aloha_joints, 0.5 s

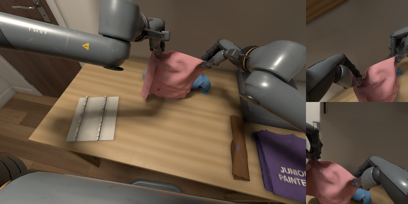R joints 23 69 -27 139 37 -55 79, 539 -115 255, 22 49 -84, 97 -1 25, 0, tips 16 39 125, 24 53 126, 6 50 126, -13 48 121. L joints 103 77 -97 138 44 -54 97, 539 45 294, 23 -19 -96, -95 16 -26, 0, tips 15 -37 125, 24 -51 125, 6 -52 126, -13 -48 121. Torso joints 596. Base. Head 8 55. Camera 122 10 580, 57 8 -82, 14 -99 0
[1.792, 1.351, -1.693, 2.403, 0.776, -0.934, 1.688, 0.00, 0.015, -0.037, 0.125, 0.024, -0.051, 0.125, 0.006, -0.052, 0.126, -0.013, -0.048, 0.121, 0.409, 1.207, -0.476, 2.423, 0.650, -0.959, 1.384, 0.00, 0.016, 0.039, 0.125, 0.024, 0.053, 0.126, 0.006, 0.050, 0.126, -0.013, 0.048, 0.121, 0.596, 0.000, 0.000, 0.000, 0.139, 0.961]

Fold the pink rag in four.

[1.749, 1.398, -1.699, 2.396, 0.756, -0.797, 1.602, 0.00, 0.018, -0.056, 0.119, 0.023, -0.041, 0.121, 0.006, -0.046, 0.123, -0.013, -0.048, 0.121, 0.462, 1.245, -0.473, 2.444, 0.681, -1.027, 1.358, 0.00, 0.018, 0.057, 0.118, 0.023, 0.042, 0.122, 0.006, 0.043, 0.123, -0.013, 0.048, 0.121, 0.596, 0.000, 0.000, 0.000, 0.139, 0.961]
